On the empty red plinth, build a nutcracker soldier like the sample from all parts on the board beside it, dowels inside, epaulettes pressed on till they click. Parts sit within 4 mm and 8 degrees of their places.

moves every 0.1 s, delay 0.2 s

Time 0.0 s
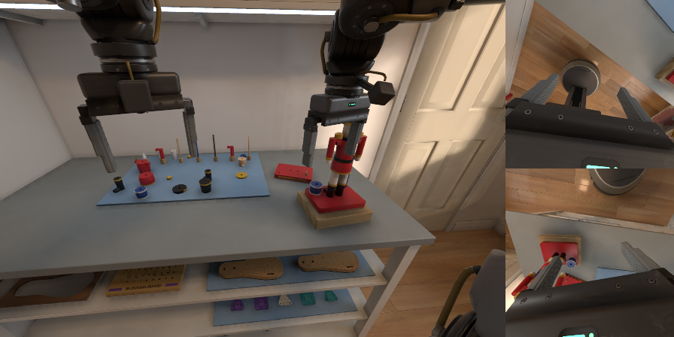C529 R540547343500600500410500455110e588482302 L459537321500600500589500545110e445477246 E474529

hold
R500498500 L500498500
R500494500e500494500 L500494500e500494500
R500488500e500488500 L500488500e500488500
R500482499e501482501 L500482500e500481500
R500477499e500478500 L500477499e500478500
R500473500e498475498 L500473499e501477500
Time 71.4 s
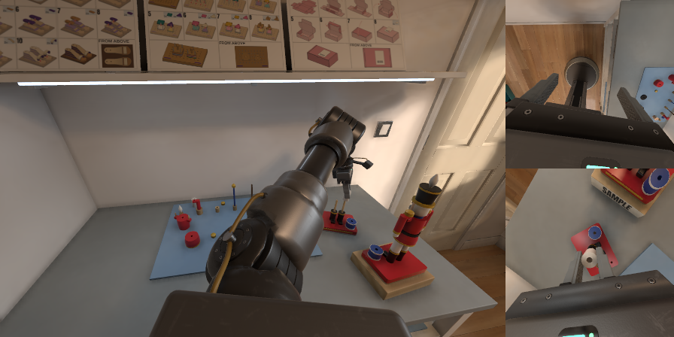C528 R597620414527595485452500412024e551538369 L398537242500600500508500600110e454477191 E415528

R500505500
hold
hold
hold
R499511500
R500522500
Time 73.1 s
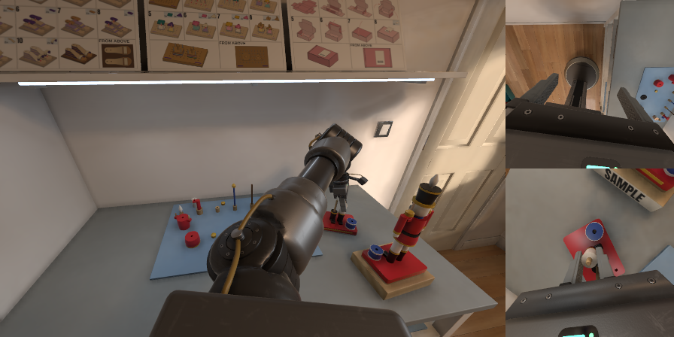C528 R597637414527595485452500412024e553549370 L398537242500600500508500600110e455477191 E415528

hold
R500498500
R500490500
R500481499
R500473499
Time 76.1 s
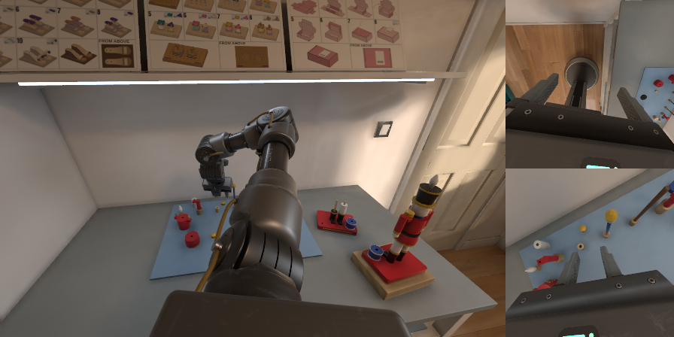C528 R461629428500587550600502496039e516540384 L398538242500600500508500600110e455477191 E415528

R440506529502487499500
R445510527502488499500
R456518522501491500500
R467524516501493500500
R481524510502496501500
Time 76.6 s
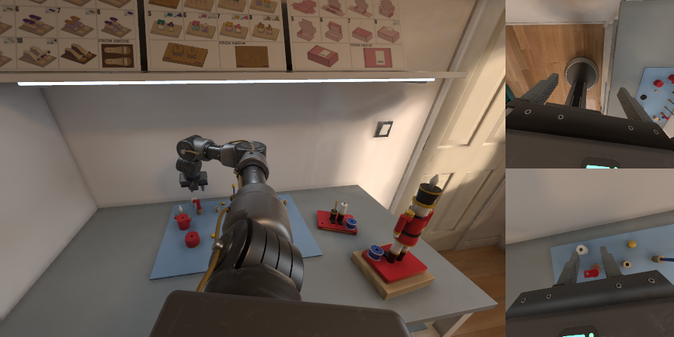C528 R431632442490586551598500520039e497565387 L398538242500600500508500600110e455477191 E415528

R493520504502498501500
R500513502
R501507500
R500503500500500500500
hold
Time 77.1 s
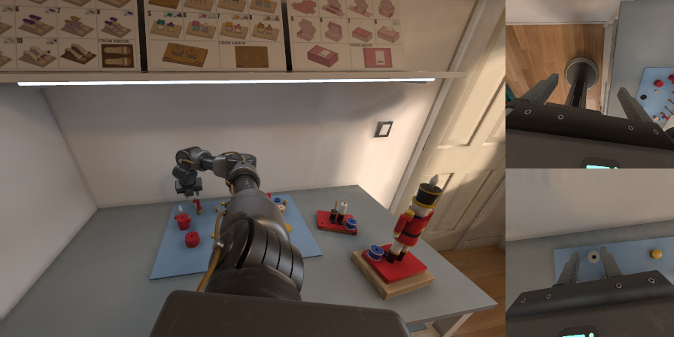C528 R424642446487585551597500526039e489575386 L398538242500600500508500600110e454477191 E415528

hold
hold
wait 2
R503501499
R504505498
R504513498
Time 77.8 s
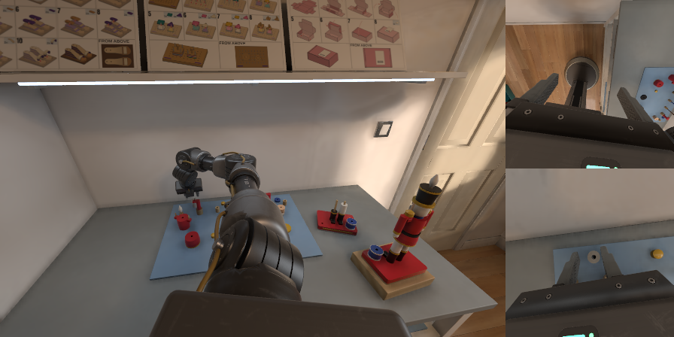C528 R424643446487585551597500526039e489575386 L398538242500600500508500600110e454477191 E415528

R502520499
R500522500
R500518500500500500461e497504499
R500510499
hold
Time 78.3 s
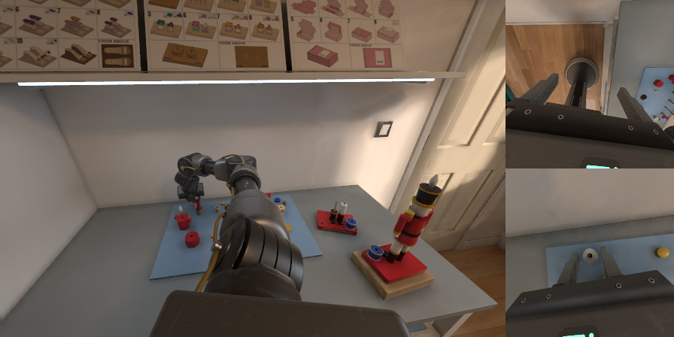C528 R425649445487585551597500526039e489577386 L398538242500600500508500600110e454477191 E415528

hold
R501498500
R500488500
R501477501
R506465502500502500500
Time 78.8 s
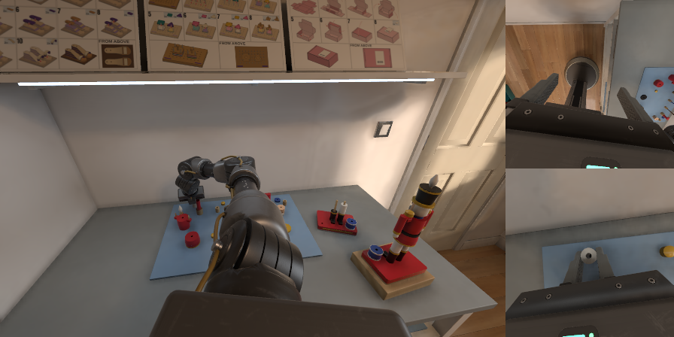C528 R425652445487585551597500526024e489577386 L398538242500600500508500600110e454477191 E415528

R514459503500504500500
R530458507500507500500
R545462511500510500500
R558466513500513500500
R563469513499514500500
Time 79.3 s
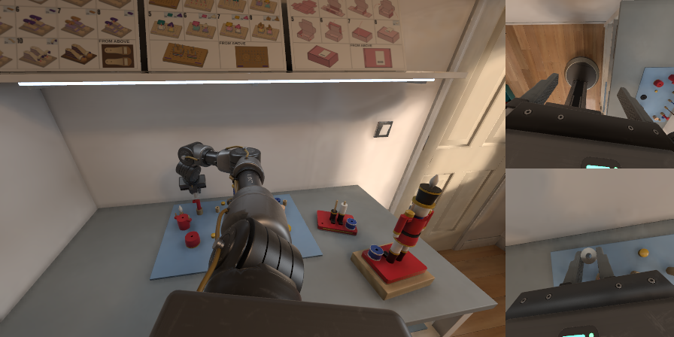C528 R431636447489585552598500521024e494569387 L398538242500600500508500600110e455477191 E415528

R567471511499516499500
R569473509500519499500e530463493
R570475506500521499500
R571477502500522500500
R573480498500523499500
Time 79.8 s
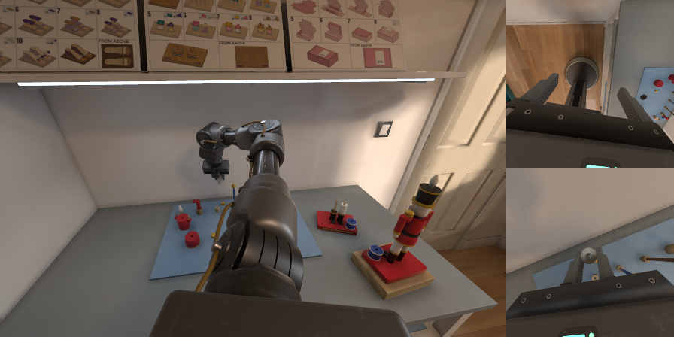C528 R462621453503585553600500494024e510548386 L398538242500600500508500600110e454477191 E415528

R572482494500524499500e522470487
R573484490500526500500e519470486
R572486485500527500500e517471485
R572490480500528500500e517475485
R571493477500528500500e515477486
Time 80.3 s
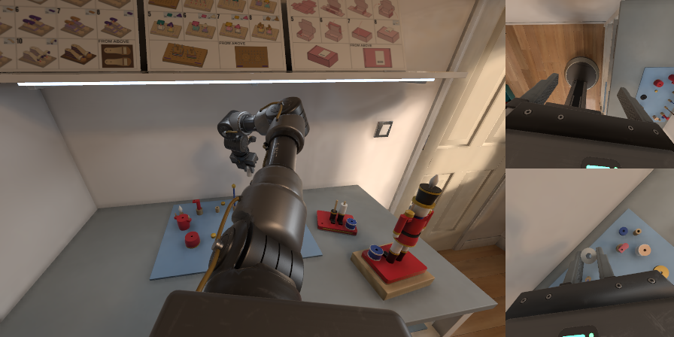C528 R498611452524585548589500455024e523532380 L398538242500600500508500600110e454477191 E415528

R571496474499528500500e517483487
R570497471499528500500e515483486
R568499468500527500500e517487486
R566499466500526500500
R566498465500525500500
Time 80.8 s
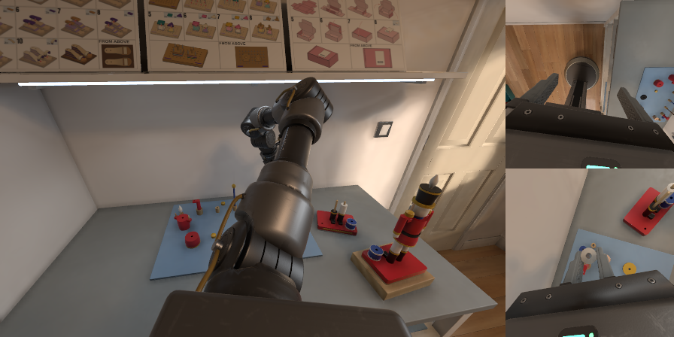C528 R535608440543585530557500418024e532521372 L398538242500600500508500600110e454477191 E415528

R565497466499523500500e518490485
R562497468499520500500e516492486
R558500471500517500500
R545512477500514500500
R534522483500510500500
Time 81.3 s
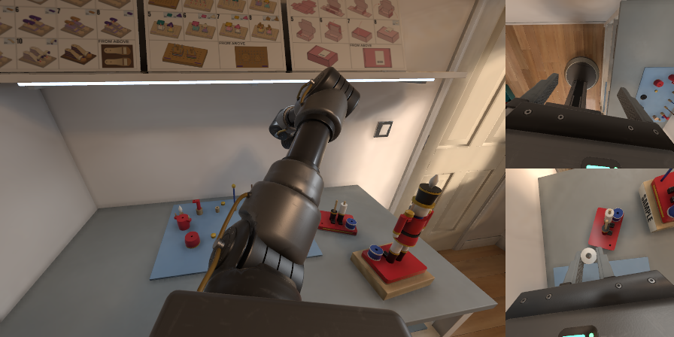C528 R568607423552585510519500402024e542517365 L398538242500600500508500600110e454477191 E415528

R518525492500506500500
R507522497500504499500
R500515500
R499508499
hold
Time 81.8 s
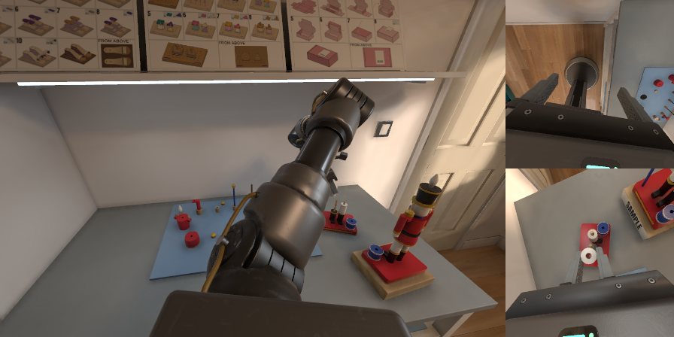C528 R583616416553585502503500400024e549523364 L398537242500600500508500600110e454477191 E415528

R500500499
hold
hold
hold
hold
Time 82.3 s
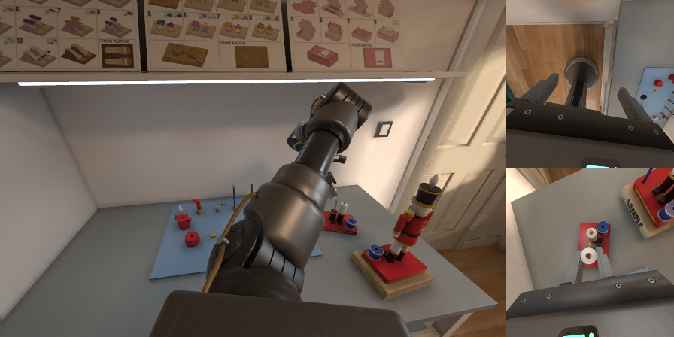C528 R583618416553585501502500400024e549524365 L398537242500600500508500600110e454477191 E415528

hold
hold
hold
R508501500
R516502500
R518502500
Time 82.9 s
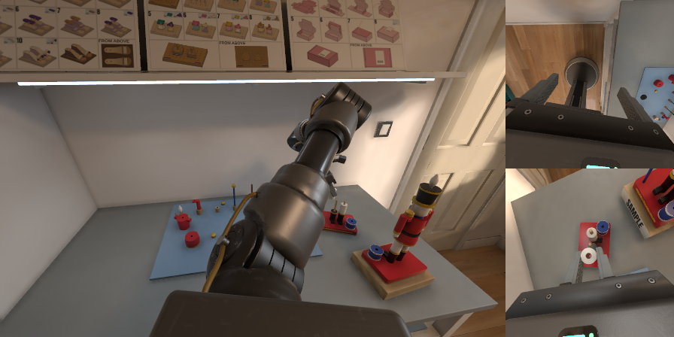C528 R583618416553585501502500400024e549524365 L398537242500600500508500600110e455477191 E415528

R515502500500500501500
R508504500
R503506500
R500508500
R499508500
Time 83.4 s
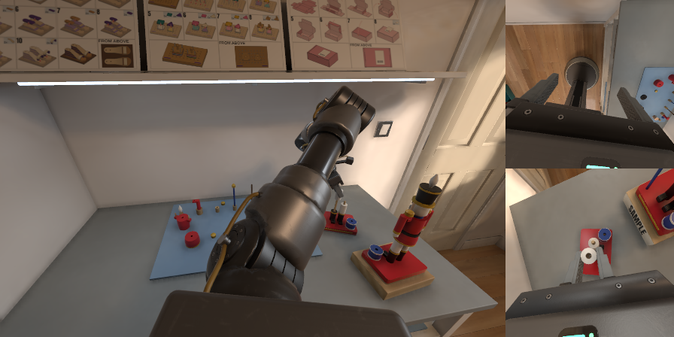C528 R590620416552585501502500400024e551526364 L398537242500600500508500600110e454477191 E415528

R500505499
R500502499
hold
hold
R500511500
R500522500
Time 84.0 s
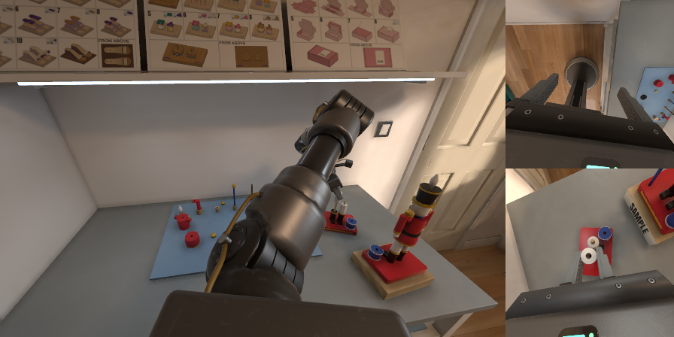C528 R590622416552585501502500400024e551528365 L398537242500600500508500600110e454477191 E415528

R500527500500500499500
R500525500
R500521500
R500516499
R499509499
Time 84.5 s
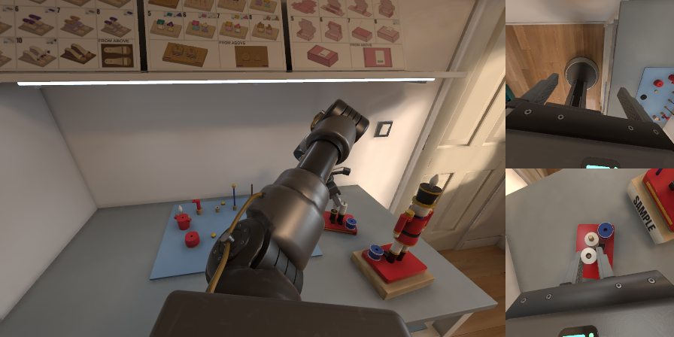C528 R590631416553585501502500400024e551535367 L398537242500600500508500600110e454477191 E415528

hold
hold
hold
R500500500500500500500
hold
hold
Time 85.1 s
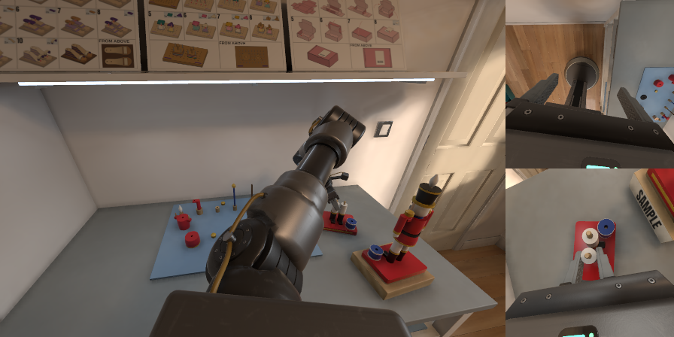C528 R590636416554584501502500400024e551538368 L398537242500600500508500600110e455477191 E415528

hold
R500500500500500500512
hold
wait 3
R500492500
R500483500500500501500
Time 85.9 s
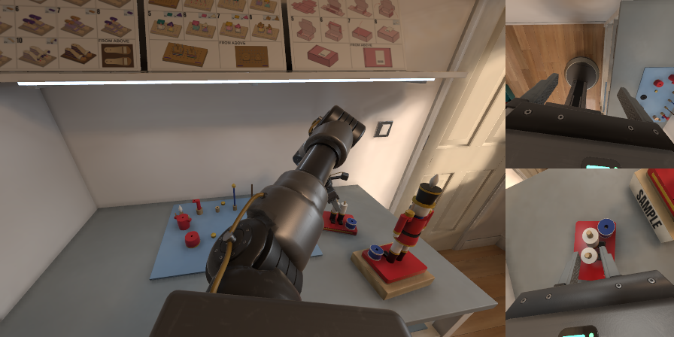C528 R590636416554584501502500400036e551538368 L398537242500600500508500600110e455477191 E415528

R500472499
R499465499500499500504
R485466500500498501500
R467471500500496502508
R449481500500494503500
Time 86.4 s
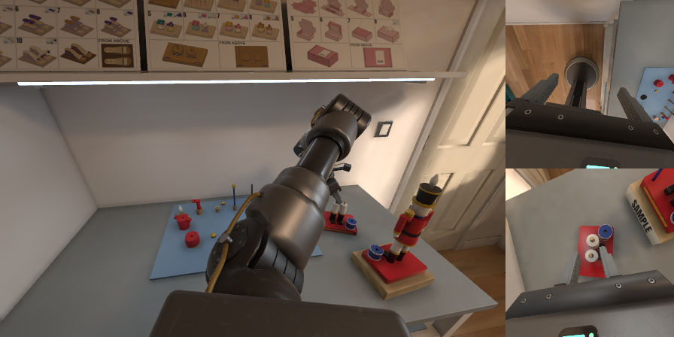C528 R589626416553585501503500400036e551531366 L398537242500600500508500600110e454477191 E415528

R439488500500492503506
R432494499500490505500
R428496498499489505505
R427497496499487506500e488494504
R426497494499486507505e489497505
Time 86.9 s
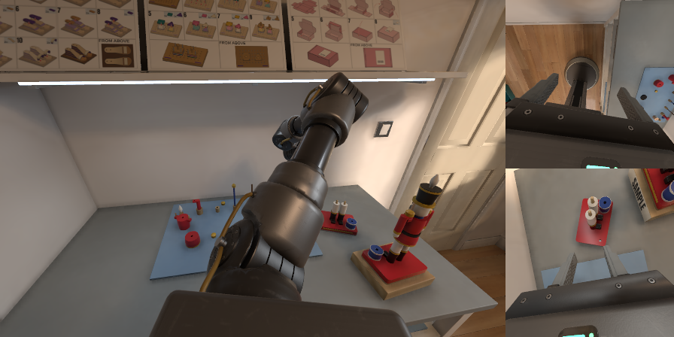C528 R561617416547588508516501401055e546520364 L398537242500600500508500600110e455477191 E415528

R426496492498485507500e487495505
R426496490497484507505e477489506
R426496487497482507500e476490506
R426496485496482508505
R426497485495482508500
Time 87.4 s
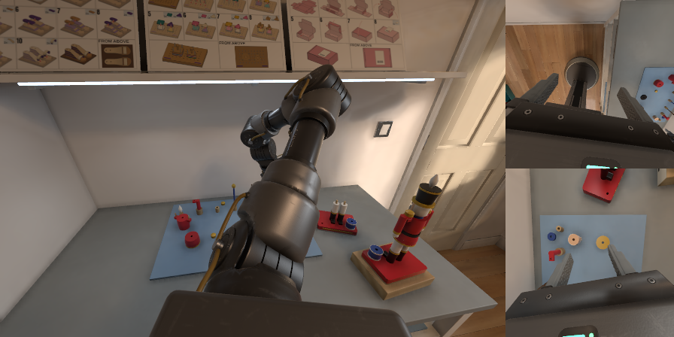C528 R524615412534592516541501409065e538516367 L398537242500600500508500600110e454477191 E415528

R426499485494481508500
R426502485494481508500
R426505485493481507500e467505514
R426509483493481507500e462509515
R428514480493481506500e462518517
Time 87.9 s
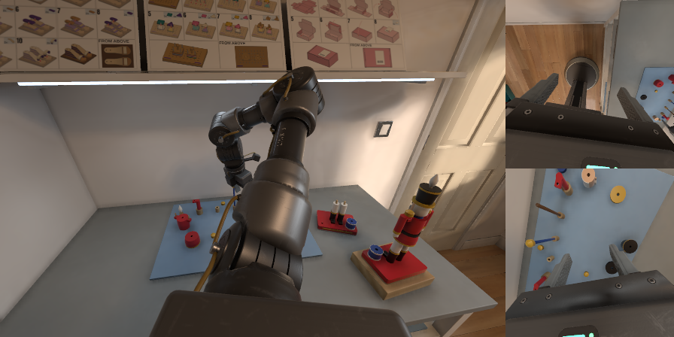C528 R487614404517597516568501427070e526517372 L398537242500600500508500600110e454477191 E415528

R432519478493483506500
R435524477493484505500
R444529479493486504500
R453533480494488503500
R463536483496491503500
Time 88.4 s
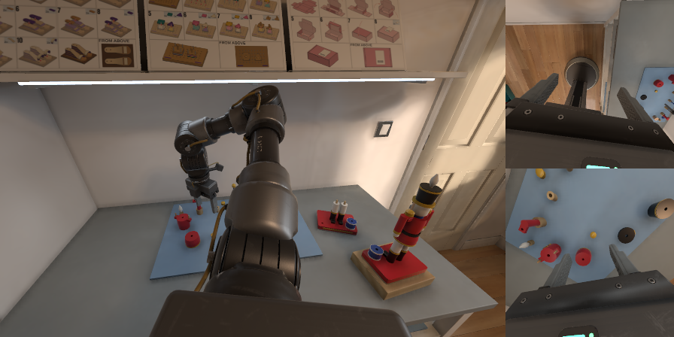C528 R455621395505600508586500449070e507527381 L398537242500600500508500600110e455477191 E415528

R473539487497493503500
R483537492498494502500
R492532496498496501500
R497522499499498501500
R499513500
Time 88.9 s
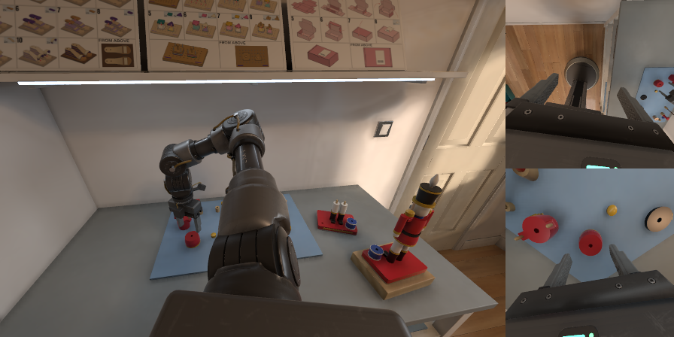C528 R438641387501600501593499464070e492543385 L398537242500600500508500600110e455477191 E415528

R499505500
hold
hold
R500500500
hold
hold
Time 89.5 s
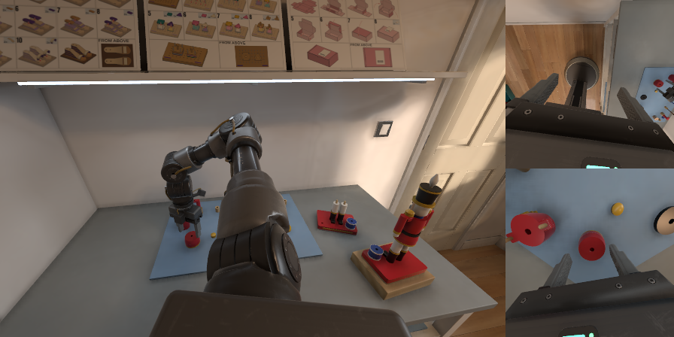C528 R437646387500600500594500465070e490545386 L398537242500600500508500600110e455477191 E415528

hold
R502501499
R504505498
R504512499
R502519499
R500521500
